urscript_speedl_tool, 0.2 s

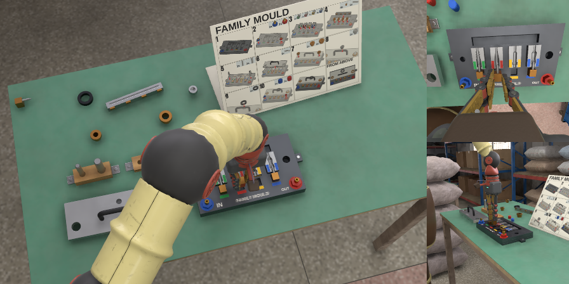R 80 1347 495, 0 100 0, 97 0 24, 17. Base. Camera 1433, 1 91 41, 100 -1 0

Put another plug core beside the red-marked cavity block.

speedl(in_tool([0.000, 0.001, 0.049, 0.00, -0.04, 0.00]), a=5)
rq_move(237)
set_base([0.000, 0.000, 0.00])
